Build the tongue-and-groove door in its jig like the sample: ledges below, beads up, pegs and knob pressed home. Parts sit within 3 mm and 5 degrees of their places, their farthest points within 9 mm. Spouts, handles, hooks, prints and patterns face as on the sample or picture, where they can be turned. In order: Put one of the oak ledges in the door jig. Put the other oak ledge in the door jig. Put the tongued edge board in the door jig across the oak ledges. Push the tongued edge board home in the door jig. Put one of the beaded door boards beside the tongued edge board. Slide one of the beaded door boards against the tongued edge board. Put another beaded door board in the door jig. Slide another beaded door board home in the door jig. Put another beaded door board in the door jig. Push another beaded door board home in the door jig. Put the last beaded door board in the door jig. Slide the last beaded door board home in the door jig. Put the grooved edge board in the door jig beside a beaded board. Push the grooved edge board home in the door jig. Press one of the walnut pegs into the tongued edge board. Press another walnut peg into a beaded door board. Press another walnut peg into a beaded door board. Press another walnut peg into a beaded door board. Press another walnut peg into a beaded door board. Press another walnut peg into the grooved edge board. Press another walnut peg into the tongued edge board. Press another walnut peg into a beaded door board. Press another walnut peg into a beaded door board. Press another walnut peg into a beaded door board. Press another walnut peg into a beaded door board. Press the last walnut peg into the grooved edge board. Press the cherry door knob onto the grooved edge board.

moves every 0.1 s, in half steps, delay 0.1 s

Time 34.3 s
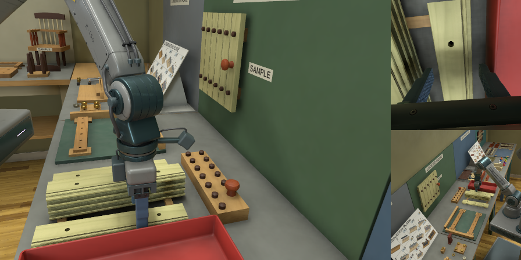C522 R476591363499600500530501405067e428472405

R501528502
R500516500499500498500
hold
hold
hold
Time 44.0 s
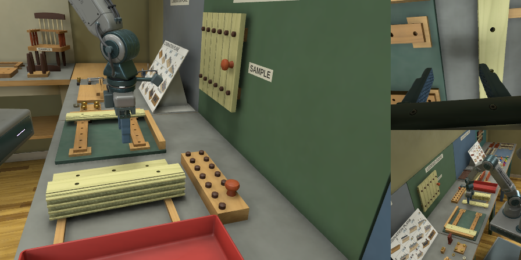C522 R456576424497600508534509406068e400452429

R546488393493500498500
R547490395493500498500
R546490399493498498500
R542490407495498497500e532518474
R531492428495500497500
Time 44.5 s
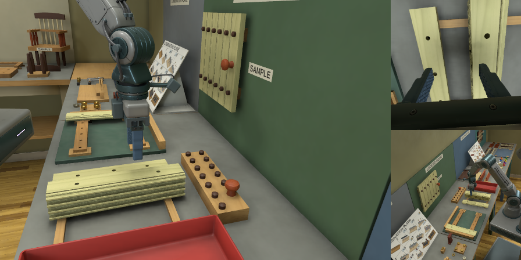C522 R470572393498600502535502407068e411457419

R522494452
R511496474498500499500
hold
hold
hold
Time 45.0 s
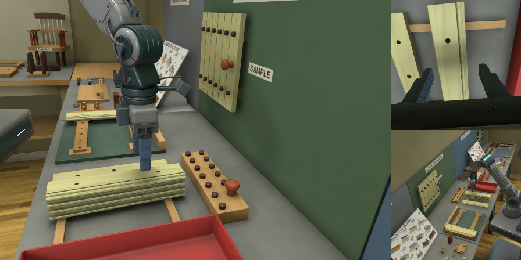C522 R474571384500600500535500406068e413458417

hold
R499518502
R496534507
R496544507
R497542505
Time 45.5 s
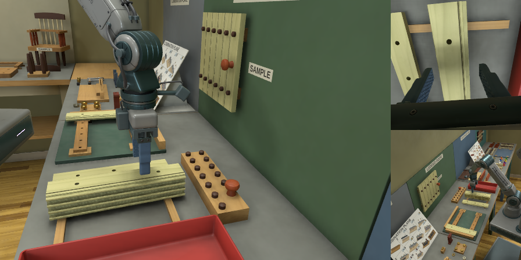C522 R474575385500600500535500406068e415460417

R499538502
R501532502
R500518500
hold
hold
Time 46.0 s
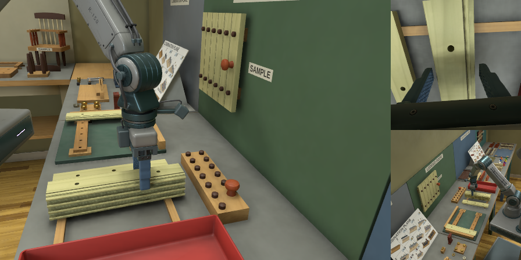C522 R473584386499600500535500406068e419463417

hold
R500500500500500500470
hold
hold
hold
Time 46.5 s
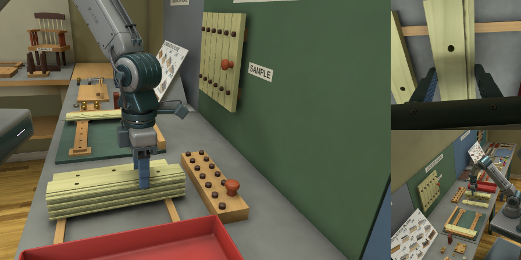C522 R473584386500600500535500406055e419463417

R500498500
R499482504
R496466514
R482472545
R470490577
R466500599e464484554
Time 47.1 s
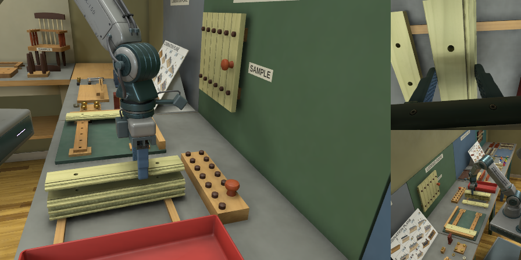C522 R472579390500600500535500406055e415460419

R464502604500502500500
R464504604
R464502604501502502500
R463502604
R462502605
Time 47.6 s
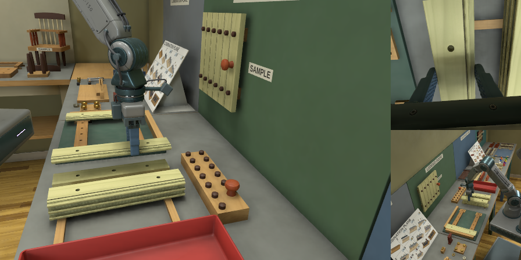C522 R462580417500600500534500406055e405456432

R461502603e460496549
R463502602500502500500
R464502604
R464502604
R464502604
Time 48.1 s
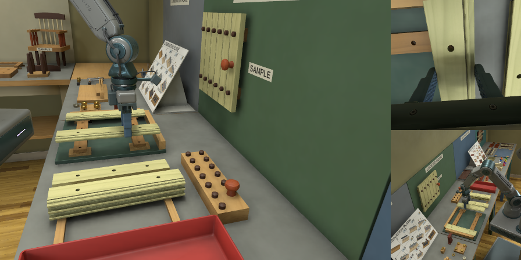C522 R452580444500600499533499406055e394455444

R464502604501502502500
R461502603e461512547
R463502602e461514547
R464502598e464514542
R468502590502502499500
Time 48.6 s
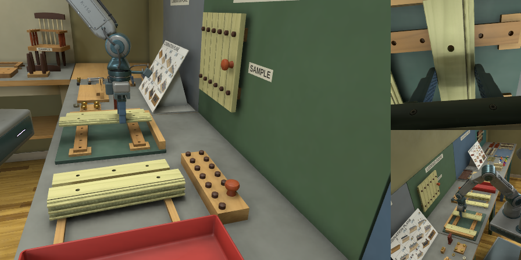C522 R442581472499600499532499405055e385458456

R474502570
R482500547
R492500523
hold
hold
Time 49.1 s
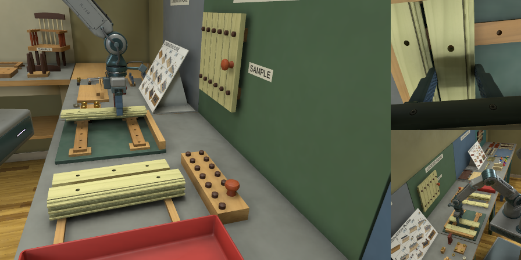C522 R436582488500600500531500405055e379461463

hold
hold
R501512498
R503524495
R503530495
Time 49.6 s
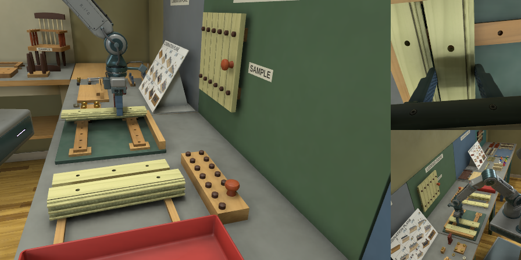C522 R436584488500600500531500405055e381462464

R503528497
R501524498
R501520502
R504512505
R506506507
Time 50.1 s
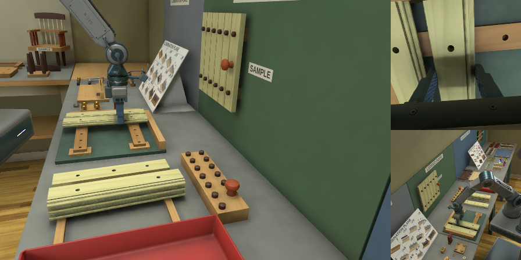C522 R437590487500600500531500405055e383465465

R506500505
R503500503500498500510
R505500503500498500505
hold
hold
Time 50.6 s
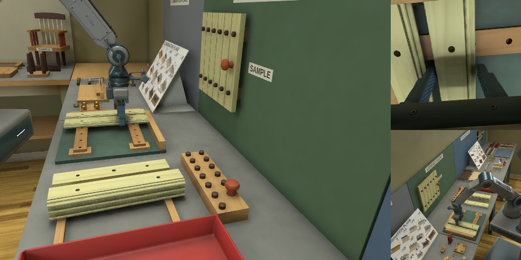C522 R438591489499600500532500405060e384466466

R497498497502500499500
R491498496504500501500
R484496494509500504500
R474496491516502506500
R467494487521502507500
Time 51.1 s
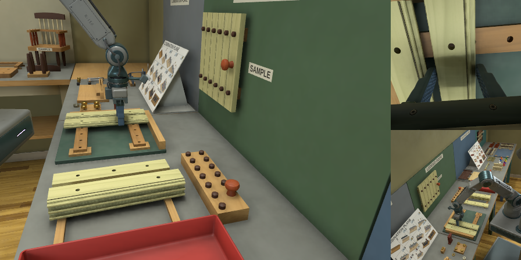C522 R436590488498600503532503405060e385464464

R465492487523500508500
R468492489523498506500
R474494491518500505500
R482494495511500503500
R488498508505500503500
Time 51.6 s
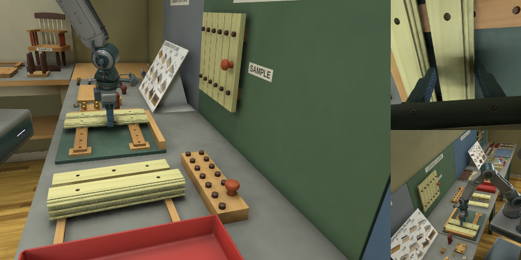C522 R427589485493597523530524408060e391456449

R491500519
R492500523e490504517
R494500523e490504515
R495500518e495504510
R498500513e496502507
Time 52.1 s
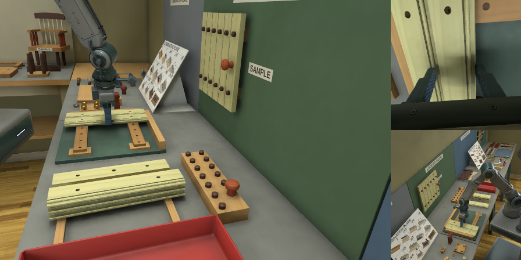C522 R425588489492597524530525408060e390457451

R498500509e497502505
Re501500502
hold
R499498504
hold
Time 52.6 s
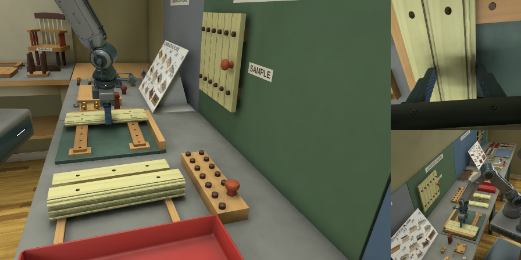C522 R425589490492597523530524408061e389457452

R501498498
R504496491
R506482484
R510466476500500500508
R522470448498500499500
R535484419495498497500
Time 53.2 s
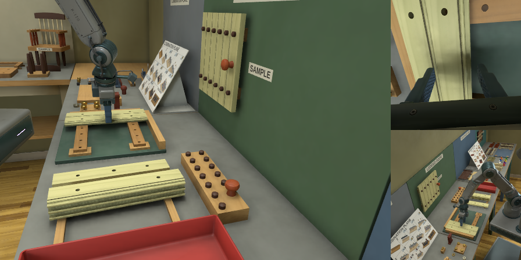C522 R426585487492597524530525408068e388455449

R546492401493498498500
R547494397493500498500e517496472
R547494395493500498500
R547494395491498498500
R549494394491498498500
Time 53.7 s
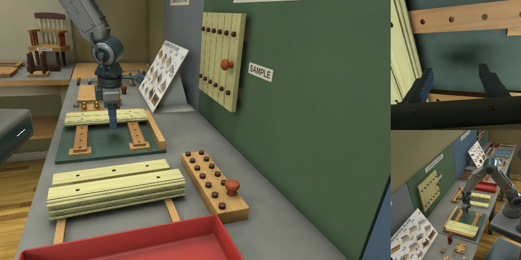C522 R437582463494598519531520407068e392452440

R547494397493498498500
R549494396493500496500
R547494395491500496500
R547494395491498498500e527508480
R547494397493498498500
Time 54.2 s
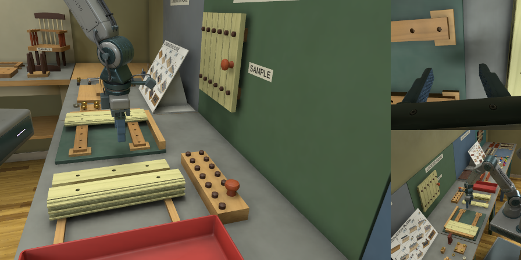C522 R450580435496599512533512406068e399452432

R547494397493500496500
R549492394491500496500
R549492394491498498500
R547494397493498498500
R544494402493500496500e534520474
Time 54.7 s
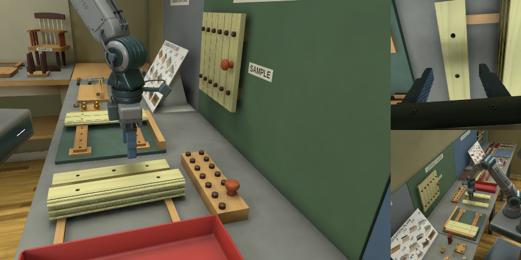C522 R465578405498600504535505406068e409456422

R540494409493500498500e531520477
R532496430495498497500e525516480
R521498450e518510484
R512496476498500499500e508504491
R504498493
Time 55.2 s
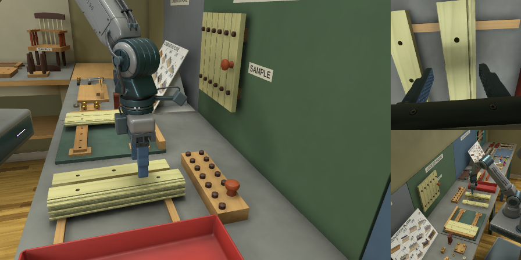C522 R473577387500600501536501407068e415460418

hold
hold
hold
R500516500
R500530500
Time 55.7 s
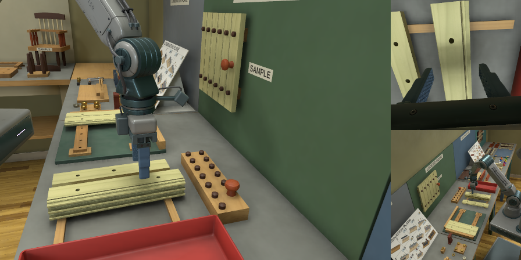C522 R473577386500600500535500407068e415460417

R500538500
R500536500
R498532501
R500526500
R500516500
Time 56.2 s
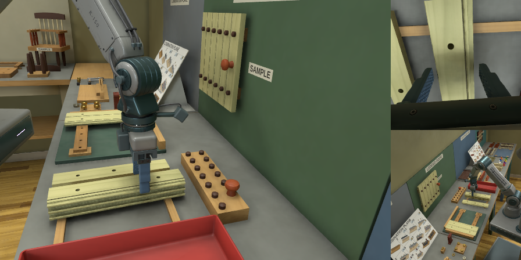C522 R473587386500600500535500406068e420465416

hold
hold
hold
R500500500500500500470
hold
hold
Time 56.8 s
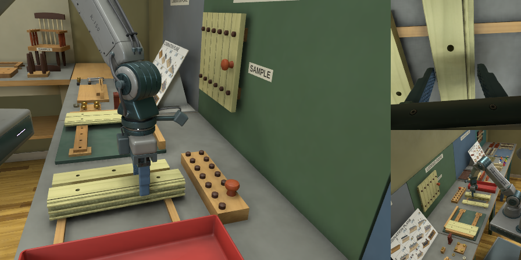C522 R473588386500600500535500406055e421465416

hold
R499490502
R497472505
R491466526
R478478561
R467492589500502500500e463480552
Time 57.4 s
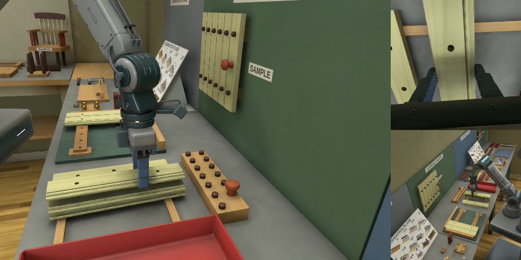C522 R472583388500600500535500406055e418462417

R463498602
R464500604
R463498602501502502500
R463498602
R463498604
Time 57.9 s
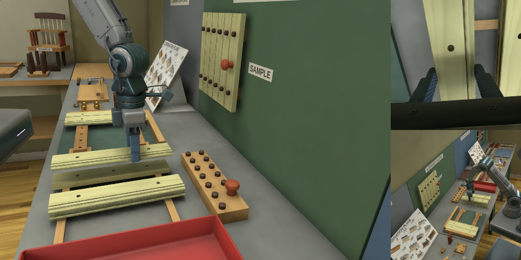C522 R462582416500600500534500406055e405457433

R464498604
R461498603500502500500e457496552
R461498603
R462498605
R463498602
